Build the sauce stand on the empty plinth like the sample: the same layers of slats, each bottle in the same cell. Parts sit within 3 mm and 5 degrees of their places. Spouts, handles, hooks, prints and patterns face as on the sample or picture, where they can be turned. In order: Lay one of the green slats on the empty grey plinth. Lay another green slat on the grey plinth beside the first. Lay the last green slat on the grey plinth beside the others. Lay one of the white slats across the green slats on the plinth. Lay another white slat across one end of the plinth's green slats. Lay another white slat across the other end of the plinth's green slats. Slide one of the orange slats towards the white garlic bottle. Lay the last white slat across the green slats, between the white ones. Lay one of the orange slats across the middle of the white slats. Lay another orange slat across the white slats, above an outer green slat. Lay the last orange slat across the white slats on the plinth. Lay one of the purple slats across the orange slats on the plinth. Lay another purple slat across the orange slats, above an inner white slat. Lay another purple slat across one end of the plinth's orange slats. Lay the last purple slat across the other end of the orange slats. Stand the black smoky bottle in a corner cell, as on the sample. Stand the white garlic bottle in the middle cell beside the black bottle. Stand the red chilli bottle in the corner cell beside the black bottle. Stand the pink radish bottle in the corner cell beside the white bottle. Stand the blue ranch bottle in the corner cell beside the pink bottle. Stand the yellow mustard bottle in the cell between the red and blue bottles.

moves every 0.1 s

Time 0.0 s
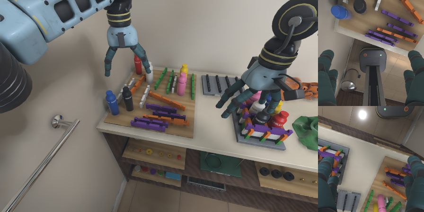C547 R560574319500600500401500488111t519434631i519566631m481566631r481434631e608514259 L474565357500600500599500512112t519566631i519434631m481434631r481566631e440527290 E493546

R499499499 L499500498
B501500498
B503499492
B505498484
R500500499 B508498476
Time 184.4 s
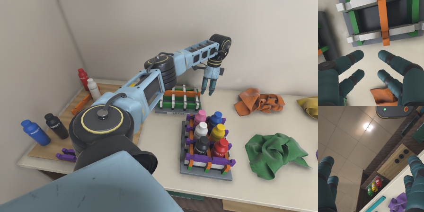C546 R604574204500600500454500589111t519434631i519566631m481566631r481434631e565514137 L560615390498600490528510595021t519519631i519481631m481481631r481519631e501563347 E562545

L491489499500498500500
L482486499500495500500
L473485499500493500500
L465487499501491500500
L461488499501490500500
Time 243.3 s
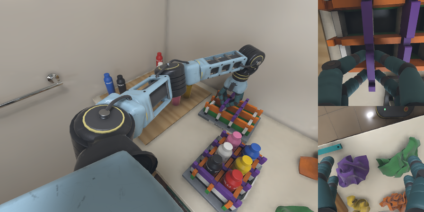C546 R604574204500600500454500589111t519434631i519566631m481566631r481434631e565514137 L579616371497600502568503426005t519509630i519488631m481490631r481511630e509567343 E562545

L499503499
L499507499501500501500
L499510499
L499511499
L499510499
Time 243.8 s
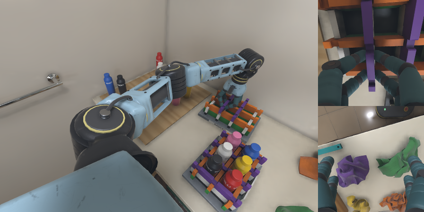C546 R604574204500600500454500589111t519434631i519566631m481566631r481434631e565514137 L579620371496600503568504426005t519509630i519488631m481490631r481511630e509568343 E562545

L499509499
L498506499
hold
hold
hold
Lt500485492i500526485m500525485r500476487
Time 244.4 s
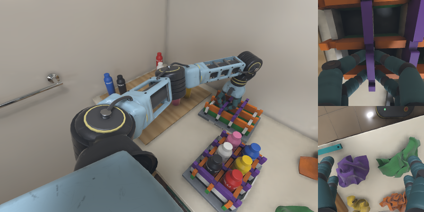C546 R604574204500600500454500589111t519434631i519566631m481566631r481434631e565514138 L579622371497600503568504426005t519509630i519488631m481490631r481511630e509569343 E562545

Lt500501500i500501500m500501500r500501500
Lt500502500i500498500m500498500r500502500
L499501500t500504500i500496500m500496500r500504500
Lt500506500i500495500m500494500r500505500
Lt500506500i500495499m500494499r500507500
Li500498500m500496500r500507501
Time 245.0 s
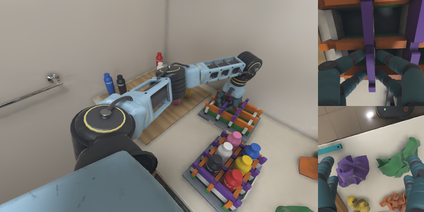C546 R604574204500600500454500589111t519434631i519566631m481566631r481434631e565514137 L579622371496600503568504426018t519516631i519482631m481484631r481516630e509569343 E562545

Lt500501500r500507501
L499496499i500501500
L499490499r500505501
L497478499500501500500
L494464499500502500500r500497500
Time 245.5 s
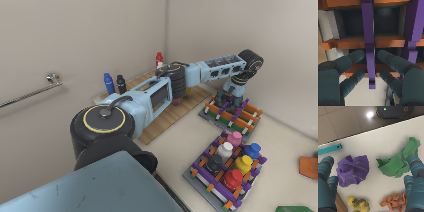C546 R604574204500600500454500589111t519434631i519566631m481566631r481434631e565514137 L579619371496600503567505426019t519517631i519482631m481482631r481523631e509568343 E562545

L487459499500505500500r500495500
L477465498500509500500r500495500
L469477498500512500500
L464489498500514500500
L462497498499515500500r500499500
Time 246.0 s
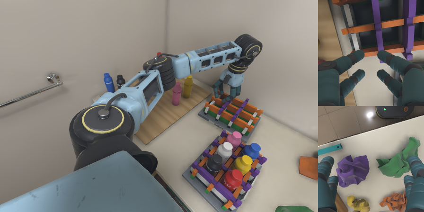C546 R604574204500600500454500589111t519434631i519566631m481566631r481434631e565514137 L570607370497600504557505418019t519517631i519482631m481482631r481518631e498564348 E562545

L460500498499516501500
L458502498499517501500
L455502498499518501500
L452503498498519501500
L450503498498520501500
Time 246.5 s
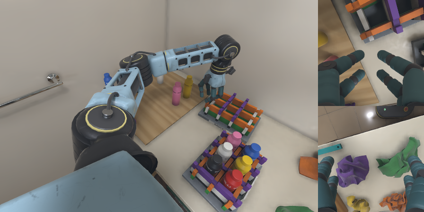C546 R604574204500600500454500589111t519434631i519566631m481566631r481434631e566514137 L553607370498600504535504406019t519517631i519482631m481482631r481518631e480564352 E562545

L449503498498520501500
L450503498497520501500
L451503497497519501500
L454503497497519501500
L456503497497518502500
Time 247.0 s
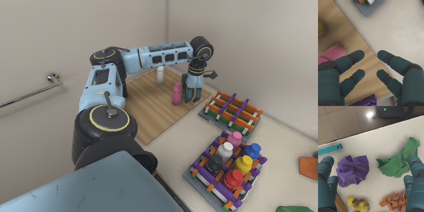C546 R604574204500600500454500589111t519434631i519566631m481566631r481434631e566514138 L532609370498600502507502400019t519517631i519482631m481482631r481518631e459559351 E562545

L457503498497517502500
L458503498496516503500
L459503498496516503500
L461503497496516503500
L461503497496516503500
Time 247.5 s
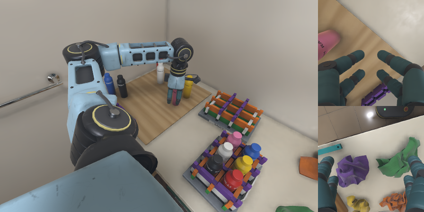C546 R604574204500600500454500589111t519434631i519566631m481566631r481434631e566514138 L515610369495600498482497402019t519517631i519482631m481482631r481518631e445552346 E562545

L462503497496516504500
L462503497496515504500e480491487
L462504497496515505500
L461504497496515506500
L460504497496516507500
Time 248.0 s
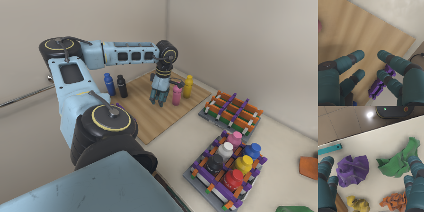C546 R604574204500600500454500589111t519434631i519566631m481566631r481434631e566514138 L499612368488599494461490409019t519517631i519482631m481482631r481518631e437547340 E562545

L460505497495516507500
L459505496495517508500
L458506496495517509500
L457508495496518511500
L456510495496518512500
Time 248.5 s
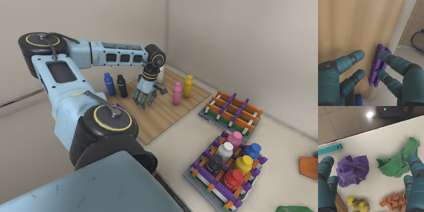C546 R605574204500600500454500589111t519434631i519566631m481566631r481434631e566514138 L481615367474596493441478422019t519517631i519482631m481482631r481518631e431543334 E562545

L459513495496517512500
L465516496497515511500
L475517496498511509500
L485517497
L493513498
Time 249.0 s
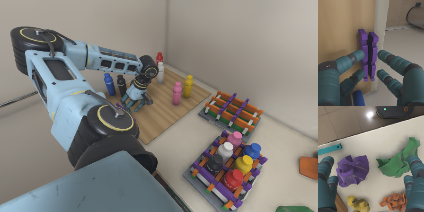C546 R605574204500600500454500589111t519434631i519566631m481566631r481434631e566514138 L467621366459591495431466436019t519517631i519482631m481482631r481518631e430540333 E562545

Le501505502
hold
L500500499
hold
hold
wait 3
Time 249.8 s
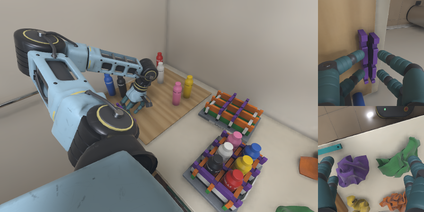C546 R605574204500600500454500589111t519434631i519566631m481566631r481434631e566514138 L467623366459591496431466436019t519517631i519482631m481482631r481518631e430541333 E562545

L500500499
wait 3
Lt500496500i500505500m500505500r500495500
hold
Lt500496500i500505500m500505500
Lt500496500i500505500m500505500r500495500
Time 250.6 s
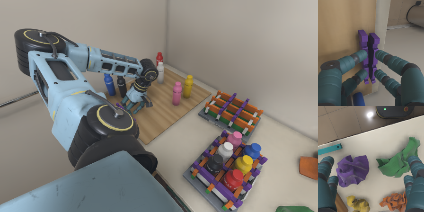C546 R605574204500600500454500589111t519434631i519566631m481566631r481434631e566514138 L467623366459591496431466436010t519513631i519487631m481487631r481513631e430541333 E562545

Lt500496500i500505500m500505500r500495500
Lt500496500i500505500m500505500r500495500
Lt500496500i500505500m500505500r500495500
Lt500496500i500505500m500505500r500495500
Lt500496500m500504500r500496500
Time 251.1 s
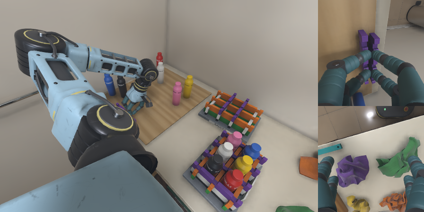C546 R605574204500600500454500589111t519434631i519566631m481566631r481434631e566514138 L467623366459591496431466436000t519507631i519493631m481493632r481507632e430541333 E562545

Lt500497498i500506497m500507497r500494497
L498501499t500493497i500511495m500512494r500489495
L494506498t500497499i500506498m500507497r500494498
L493511498t500497499r500494498
L494515499500500499500
L497516499
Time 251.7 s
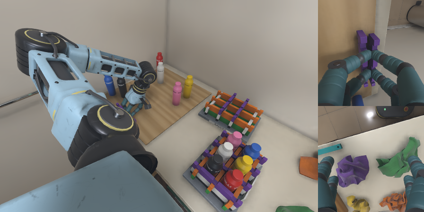C546 R605574204500600500454500589111t519434631i519566631m481566631r481434631e566514138 L465627366459591496431466436000t519507631i519494631m481494631r481506631e430541333 E562545

L499515498m500506498r500495498
L502511496
L505506493500500500500
L508502489m500505497
L511501486t500497499i500504498
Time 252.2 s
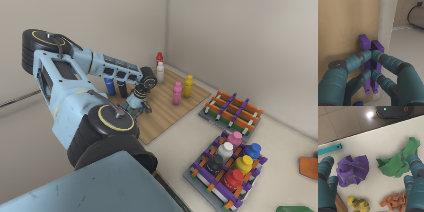C546 R605574204500600500454500589111t519434631i519566631m481566631r481434631e566514138 L467631364459591495431466436000t519507631i519494631m481494632r481506631e432542335 E562545

L513500484r500495497
L514500483t500498499
L515499483r500496498
L515499483r500496498
L515500482i500504498
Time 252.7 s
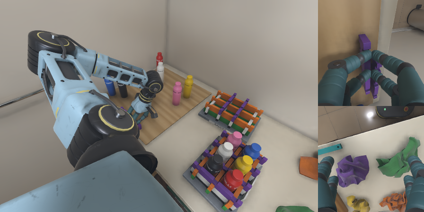C546 R605574204500600500454500589111t519434631i519566631m481566631r481434631e566514138 L473631358459591496431466436000t519507631i519494631m481494631r481506631e433543337 E562545

L514500482
L514500483m500504498
L513499485r500496498
L510498489
L504496495
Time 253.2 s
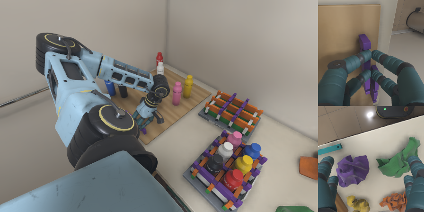C546 R605574204500600500454500589111t519434631i519566631m481566631r481434631e566514138 L479631351459591496431466436000t519507631i519494631m481494631r481506631e435545339 E562545

L500492498
L498489500t500498499
L498489500i500503498
hold
Lr500497498
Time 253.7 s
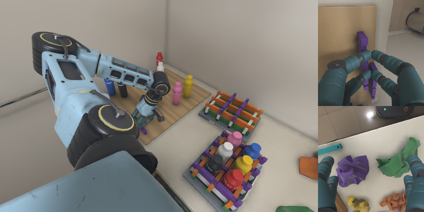C546 R605574204500600500454500589111t519434631i519566631m481566631r481434631e566514138 L479628351459591495431466436000t519507631i519494631m481494631r481506631e434544338 E562545

Lm500504498
hold
hold
L499494499500499499500m500503498e496502497
L499489499501497498500t500502499i500499499m500499499r500501499
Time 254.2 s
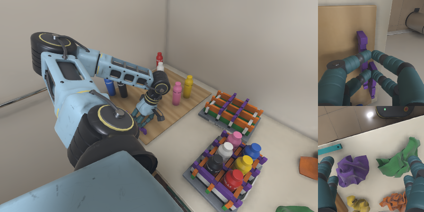C546 R604574204500600500454500589111t519434631i519566631m481566631r481434631e566514138 L479627351460591495431466436000t519507631i519494631m481494630r481507630e434544337 E562545

L499485500502491496500t500508500i500492500m500491500r500508500
L499485500503486495500t500512501i500487501m500487501r500513501
L499487500503482493500
L499490500504479492500r500506501
L498492500505478492500t500501500i500498500
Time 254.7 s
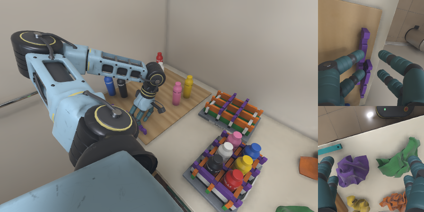C546 R605574204500600500454500589111t519434631i519566631m481566631r481434631e566514138 L479622352470595491445475420021t519519631i519481631m481481631r481519631e429542333 E562545

L498493500505477493500m500499500
L498494500506477493500m500501500
L499495500506477494500t500499500r500499500
L498496500506477494500
L498497500506477495500i500501500m500501500e489498486
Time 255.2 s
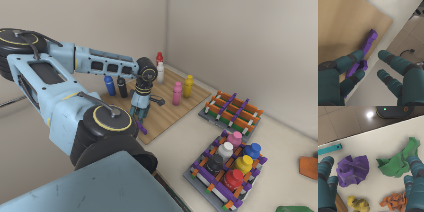C546 R605574204500600500454500589111t519434631i519566631m481566631r481434631e566514138 L479620352482598491473487405020t519518631i519482631m481482631r481518631e424539327 E562545

L498497500506477495500r500499500
L499498500507477496500
L499498500507477497500
L499498500507477497500
L499498499506478498500
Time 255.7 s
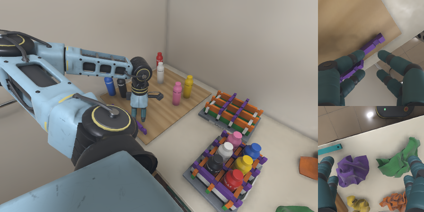C546 R605574204500600500454500589111t519434631i519566631m481566631r481434631e566514138 L479619352490599496507497400019t519518631i519482631m481482631r481518631e421538322 E562545

L499498499506478498500
L499499500505479499500
L499499500505479499500e496502495
L499499500505479500500
L499499500505480500500
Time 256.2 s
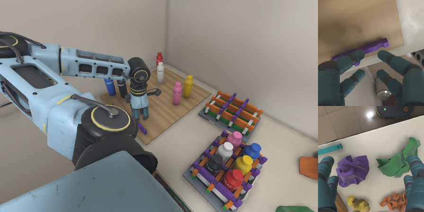C546 R605574204500600500454500589111t519434631i519566631m481566631r481434631e566514138 L479619353491600501537504407019t519518631i519482631m481482631r481518631e420537319 E562545

L499500500505480500500
L499500500505480500500
L499500499504480500500
L499500500504480501500
L500500500503480501500
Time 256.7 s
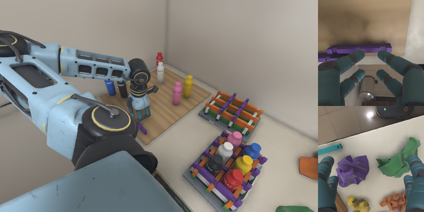C546 R605574204500600500454500589111t519434631i519566631m481566631r481434631e566514138 L478619353490599505563510423019t519518631i519482631m481482631r481518631e420536319 E562545

L500500500503480501500
L500500500503480501500
L499500500503480502500
L499500500503479502500e502503505
L499500500503479502500
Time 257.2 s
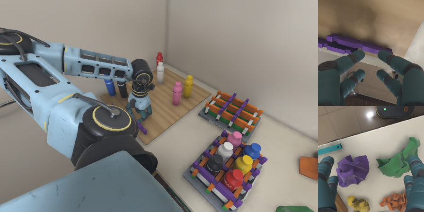C546 R605574204500600500454500589111t519434631i519566631m481566631r481434631e566514138 L478619353486599505583514446019t519518631i519482631m481482631r481518631e421536321 E562545

L500500500503479501500
L499500500502478502500
L499500500502478502500
L499501501501477502500
L500501501501477501500
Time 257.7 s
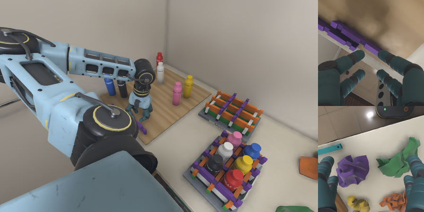C546 R605574204500600500454500589111t519434631i519566631m481566631r481434631e566514138 L478619354482598503595518476019t519518631i519482631m481482631r481518631e422537323 E562545

L500501500501476501500
L499501500501476502500e503505506
L499501500501476502500
L499502501501476501500
L499502500501476501500
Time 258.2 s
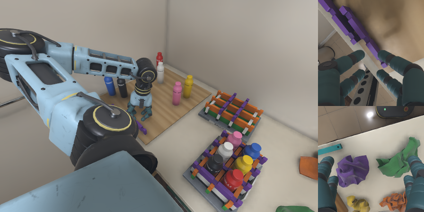C546 R605574204500600500454500589111t519434631i519566631m481566631r481434631e566514138 L478620354480598497597520511019t519518631i519482631m481482631r481518631e424538326 E562545

L499502500500475501500
L499503501500475501500
L499503501500476501500
L499504501500476500500
L499505500500476500500e500504502
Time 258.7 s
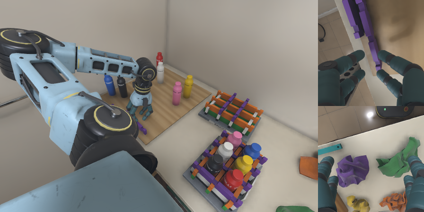C546 R605574204500600500454500589111t519434631i519566631m481566631r481434631e566514138 L478621355481598490587521545019t519518631i519482631m481482631r481518631e425539327 E562545

L499506500500478500500e500505502
L499504500501485500500
hold
L499500499500497500500
hold
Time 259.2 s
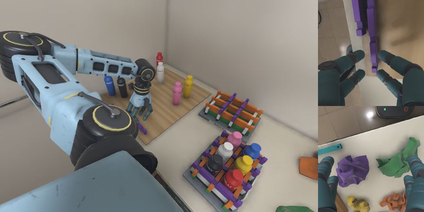C546 R605574204500600500454500589111t519434631i519566631m481566631r481434631e566514138 L478623355483598487578521559019t519518631i519482631m481482631r481518631e425540328 E562545

hold
hold
L499504499500496500500
L499508500501492500500
L499512500501492500500
L500513499
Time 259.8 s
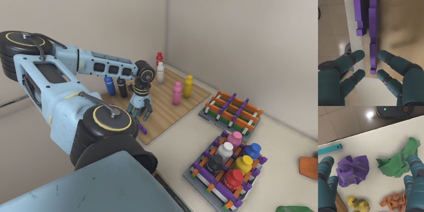C546 R605574204500600500454500589111t519434631i519566631m481566631r481434631e566514138 L478625355484598487574521564019t519518631i519482631m481482631r481518631e426540328 E562545

L499510499
hold
L499501499500500500500
hold
hold
L498503498
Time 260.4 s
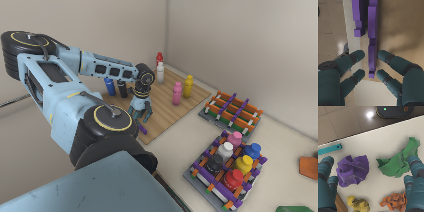C546 R605574204500600500454500589111t519434631i519566631m481566631r481434631e566514138 L478628355484598486573521565019t519518631i519482631m481482631r481518631e426541329 E562545

L496508497
L496514497
L497517498
L498517499
L499513499
